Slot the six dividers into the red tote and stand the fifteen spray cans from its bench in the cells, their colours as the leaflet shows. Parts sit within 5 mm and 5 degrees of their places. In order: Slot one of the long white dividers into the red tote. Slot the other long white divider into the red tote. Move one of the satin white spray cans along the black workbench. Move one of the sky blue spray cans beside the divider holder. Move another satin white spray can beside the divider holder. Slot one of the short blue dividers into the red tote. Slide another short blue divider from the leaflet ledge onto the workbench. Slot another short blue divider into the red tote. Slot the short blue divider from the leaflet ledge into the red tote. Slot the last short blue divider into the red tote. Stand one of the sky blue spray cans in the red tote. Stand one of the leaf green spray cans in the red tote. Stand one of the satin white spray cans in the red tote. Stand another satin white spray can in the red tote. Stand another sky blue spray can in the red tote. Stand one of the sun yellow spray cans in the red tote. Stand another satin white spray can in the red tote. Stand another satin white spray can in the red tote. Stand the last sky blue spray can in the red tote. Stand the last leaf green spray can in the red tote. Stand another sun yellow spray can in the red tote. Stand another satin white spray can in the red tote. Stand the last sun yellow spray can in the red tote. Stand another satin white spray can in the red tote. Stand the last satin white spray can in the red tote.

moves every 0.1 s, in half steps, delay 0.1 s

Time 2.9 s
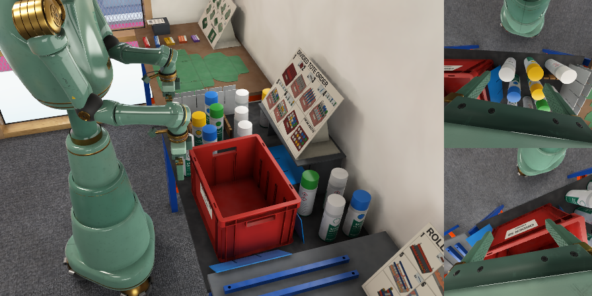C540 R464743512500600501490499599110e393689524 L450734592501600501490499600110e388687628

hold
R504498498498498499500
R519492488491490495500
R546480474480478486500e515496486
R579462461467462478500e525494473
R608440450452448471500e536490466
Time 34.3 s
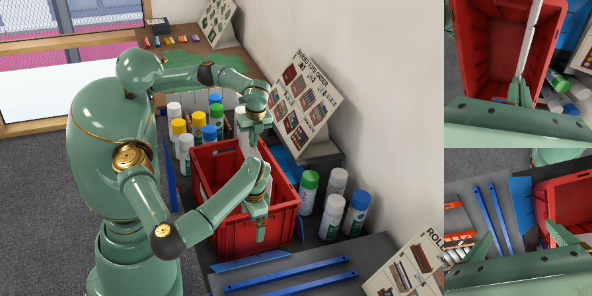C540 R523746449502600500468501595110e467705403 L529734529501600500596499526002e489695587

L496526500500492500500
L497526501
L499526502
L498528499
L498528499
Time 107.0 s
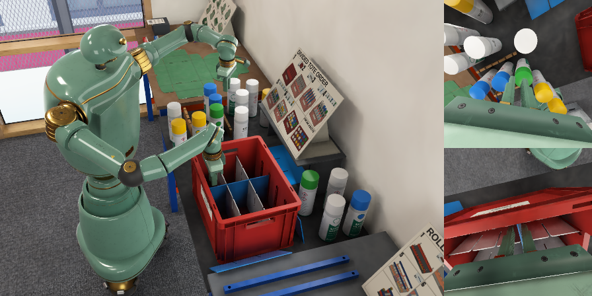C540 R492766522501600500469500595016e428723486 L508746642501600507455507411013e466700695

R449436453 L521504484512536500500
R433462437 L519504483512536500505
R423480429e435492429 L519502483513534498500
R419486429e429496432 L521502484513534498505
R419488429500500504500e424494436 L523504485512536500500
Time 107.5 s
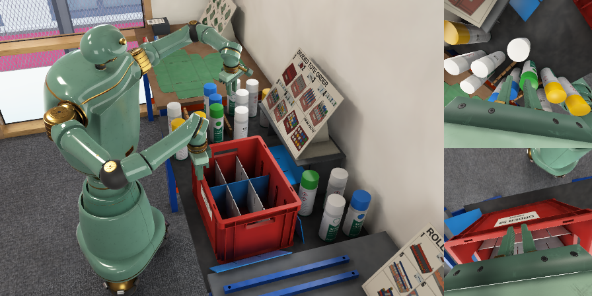C540 R478754509502600500469501595016e417717472 L513747638505598517431515430024e471697689

R420488427 L521504484512536500505
R420488427 L521504484512534500500
R419490429 L522504483512534500505
R419490429 L522504483512536500500
R420488427 L521504484512536500506
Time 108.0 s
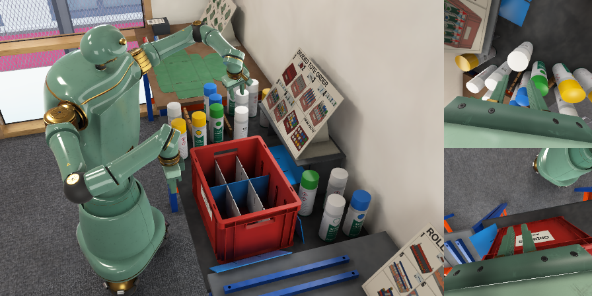C540 R455751488501600500469501595016e389714455 L520749633512596526410522462039e477694680

R420488427 L521504484513534498500
R419488429499502502500 L522506483513534498505
R421488430 L524506484512536500500
R422490431 L524506484512536500505
R434492442501500503500 L522506483512534500500
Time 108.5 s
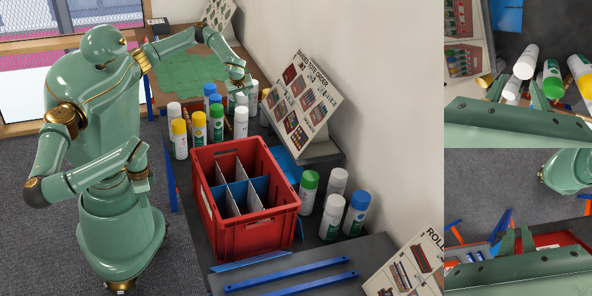C540 R434748469500600499470501595016e363712451 L526750628522592532403524496055e480692673

R453492458 L522506483512534500505
R475496476 L522506483512536500500
R490500489 L524508484512536500505
R497500498 L523508481512534500500
L523508481512534500505
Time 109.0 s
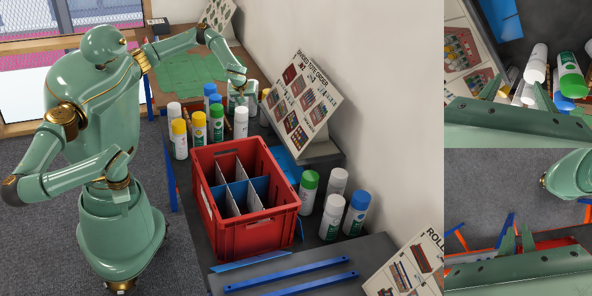C540 R425747461499600500470500595016e356711451 L532752624532589533407523528065e482692669

L523508481512536500500
L522510483512536500506
L522510483512534500500
L521512480512534500505
L521512480512536500500
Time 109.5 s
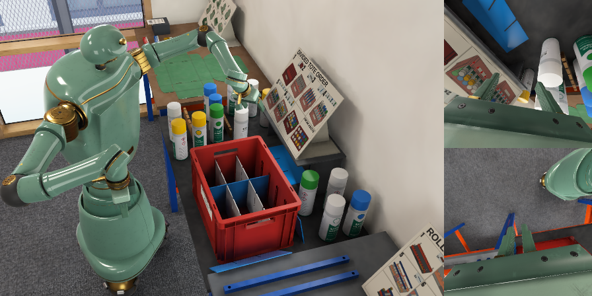C540 R425747461499600500470500595016e356711451 L539755618543585531423517561081e484692663

L521514480512536500505
L523516481512534500500
L523518481512534500505
L521520480512536500500
L521524480512536500505
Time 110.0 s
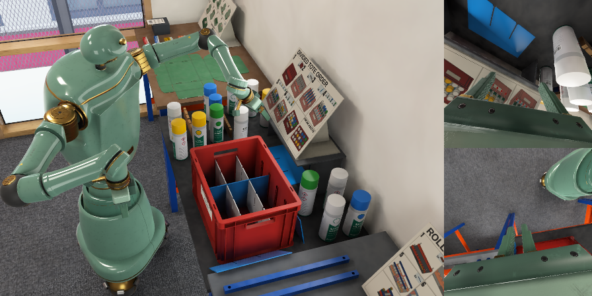C540 R425747461499600500470500595016e356711451 L545759613551582526444509583091e485694660

L521538480512534500500
L518554481510532499500
L514576488505522499500
L508592498
L511596504500502500500
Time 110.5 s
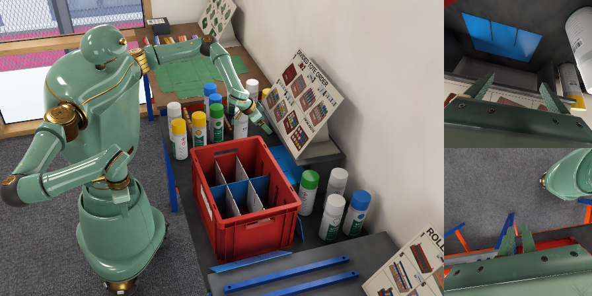C540 R425747461499600500470500595016e356711451 L550775608558580518471499596096e488704656

L519590507
L529580510
L534570513
L538562513
L542558516
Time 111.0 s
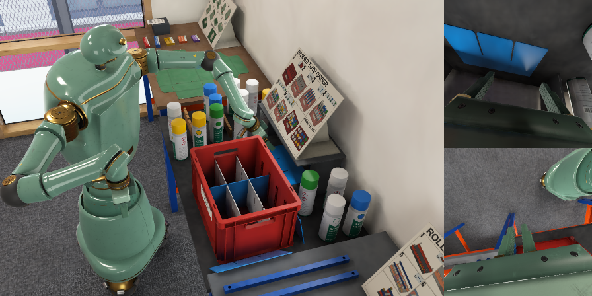C540 R425747461499600500470500595016e356711451 L558797610557580518471499596096e488719650

L543556514
L538550513
L531540511
L524530510
L513518505
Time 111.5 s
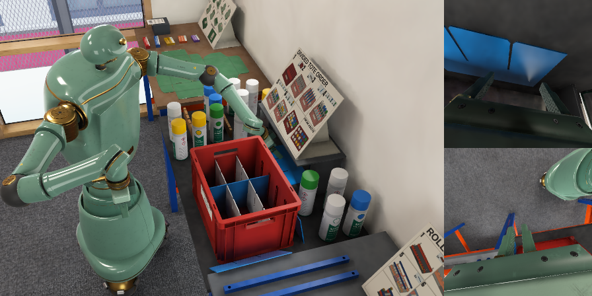C540 R425747461499600500470500595016e356711451 L567810613557580518472499596096e487729642

hold
hold
hold
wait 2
L502498501
L503498499
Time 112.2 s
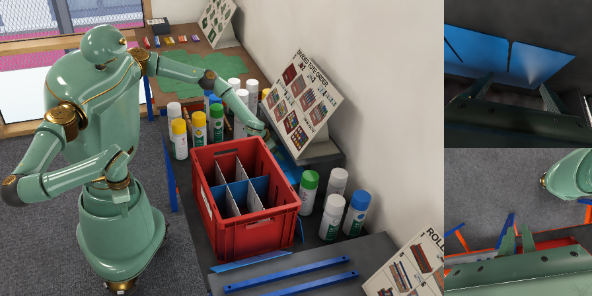C540 R425747461499600500470500595016e356711451 L569813614558580518471499596096e486732640

hold
hold
hold
L500500500
L501504498
L503506495499500497500
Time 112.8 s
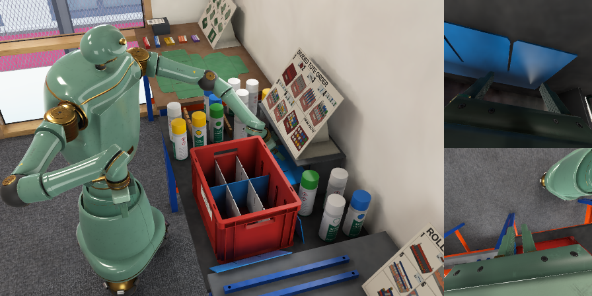C540 R425747461499600500470500595016e356711451 L570813614558580518471499596096e486733639

L504506493
L503508495
L501510498
L500510500
L498508499
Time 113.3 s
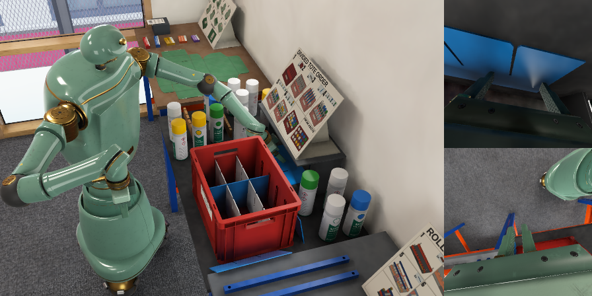C540 R425747461499600500470500595016e356711451 L570815613559579518471500596096e485735636

L500498500
hold
hold
hold
L497500501
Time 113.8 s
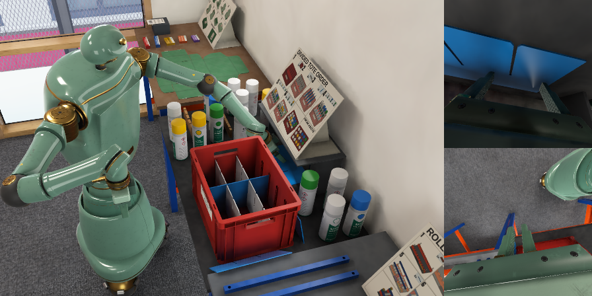C540 R425747461499600500470500595016e356711451 L571815613559579518471500596096e485735636

hold
L497500501
L493502500499498502500
L484504500497494505500
L472506500494488510500
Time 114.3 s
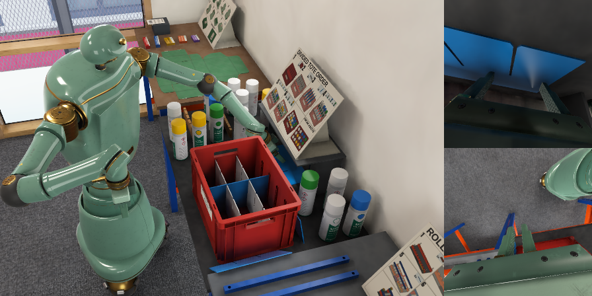C540 R425747461499600500470500595016e356711451 L569815613557580519469500595096e486734637

L461506503493482517500
L456506504492478518500
L454506503491478520500
L452506499488478521500
L452506499485476521500
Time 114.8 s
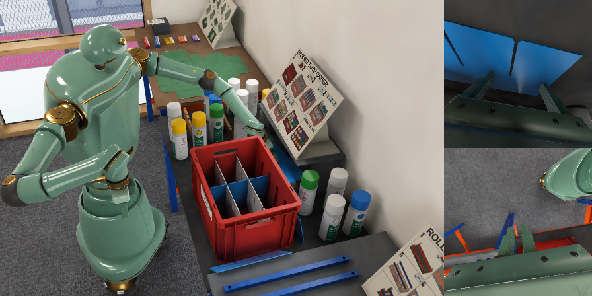C540 R425747461499600500470500595016e356711451 L558815613540589521453500588096e487731640

L450506498485474521500
L452506495485474521500
L456506492482474522500
L460506488482472519500
L466506487482472519500
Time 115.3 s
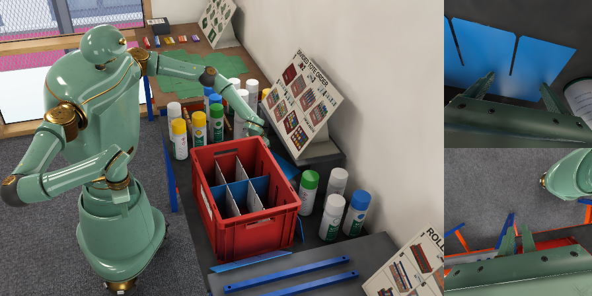C540 R425747461499600500470500595016e356711451 L547816612520597516435501576096e487730643

L470506487481472517500
L479506485479472516500
L487506483480474514500
L492504482481476512500
L494504483481478509500
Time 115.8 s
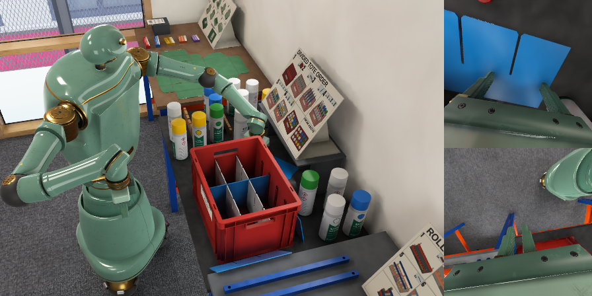C540 R425747461499600500470500595016e356711451 L541817607501600501417500556096e486732644

L496502486483482509500
L499502490487486506500
hold
hold
L498506499500498500500
